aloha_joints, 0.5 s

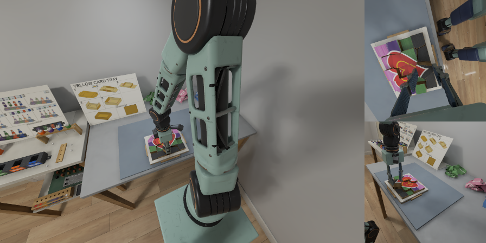R joints 15 21 25 138 -21 24 -59, 349 42 87, 1 0 -100, -100 6 -1, 46. Torso joints 372. Base. Camera -9 103 705, 60 -27 -75, -41 -91 0
[0.265, 0.364, 0.430, 2.403, -0.372, 0.424, -1.028, 0.33, 0.372, 0.000, 0.000, 0.000]

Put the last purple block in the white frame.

[0.217, 0.415, 0.379, 2.402, -0.424, 0.374, -0.981, 0.27, 0.372, 0.000, 0.000, 0.000]
